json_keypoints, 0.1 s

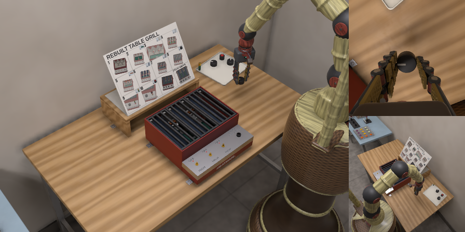R 525 -48 138, 1 -1 -100, -57 -82 0, 38. Base. Camera -339 1401 1503, 48 -53 -70, -74 -67 0
{"arm": {"points": [523.7, -47.2, 258.0, 540.9, -24.2, 137.9, 508.2, -71.6, 138.0]}, "base": [0.0, 0.0, 0.000]}

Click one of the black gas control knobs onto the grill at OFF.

{"arm": {"points": [487.4, 3.6, 277.0, 503.7, 20.1, 156.8, 470.0, -14.0, 157.2]}}
